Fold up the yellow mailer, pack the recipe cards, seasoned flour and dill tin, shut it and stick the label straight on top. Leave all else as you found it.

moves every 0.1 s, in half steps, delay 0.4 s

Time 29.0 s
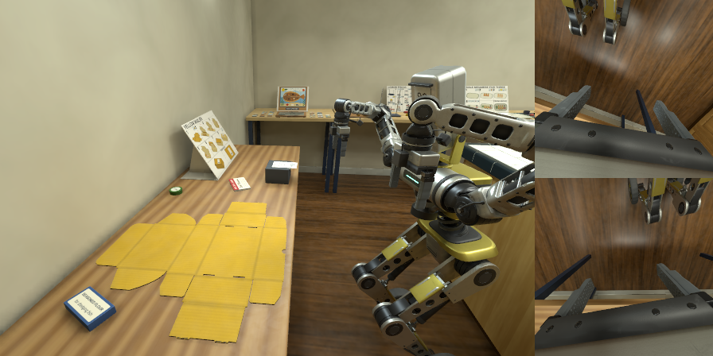C524 R583601555500600500509500400110e642562593 L587581403500600500509500400110e648544368

hold
R500498500 L500498500
R500490500e500490500 L500490500e500490500
R500480500e500480500 L500480500e500480500
R500472500e500470500 L500472500e500470500
R500464500e500464500 L500464500e500464500
R500456500e500458500 L500456500e500458500
R500448500e500454497 L500448500e500454503
R500450500e500454497 L500450500e500456503
R500458500e501458499 L500458500e500460500
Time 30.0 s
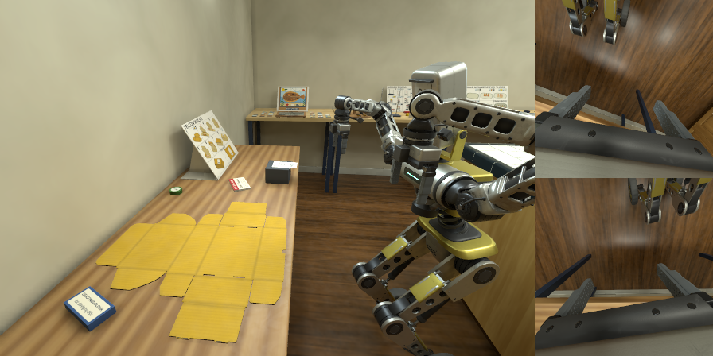C524 R583597555500600500509500400110e642558593 L587577403500600500509500400110e648540368

R500460500e500460500 L500462500e500460500
R500460500e500460500 L500460500e500460500
R500462500e500460500 L500460500e500460500
R500460500e500460500 L500460500e500460500
R500460500e500460500 L500462500e500460500
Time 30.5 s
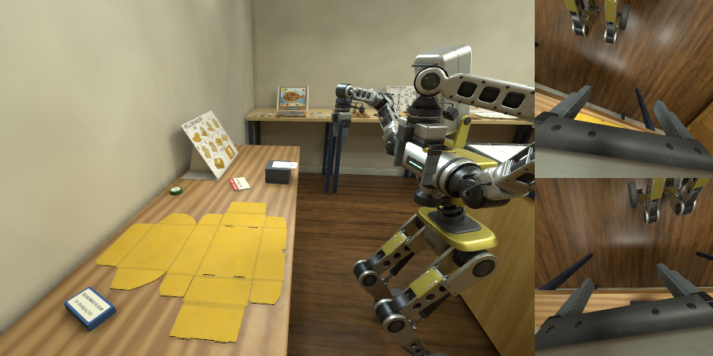C524 R583584555500600500509500400110e642546592 L587564403500600500509500400110e648529369

R500462500e499462501 L500462500e500460500
R500460500e500460500 L500460500e500460500
R500460500e500460500 L500460500e500460500
R500462500e500460500 L500462500e499460499
R500460500e500460500 L500460500e499460499
